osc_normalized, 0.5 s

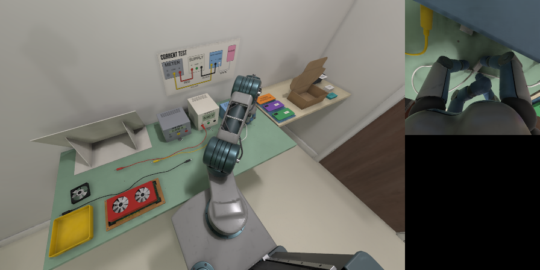R 475 -441 25, -12 4 -99, -39 -92 1, 26, tips 0 -22 158, 36 0 157, 0 22 157, 24 0 99. Base. Head -28 51. Camera 7 128 736, 55 -29 -78, -46 -89 0

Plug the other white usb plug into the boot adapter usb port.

[0.000, 0.000, 0.000, 0.000, 0.000, 0.000, 0.68, 0.000, 0.000, 0.000, 0.000, 0.000, 0.000, 0.000, 0.000, 0.000, 0.000, 0.000, 0.000, 0.000, 0.000, 0.000, 0.000, 0.000]
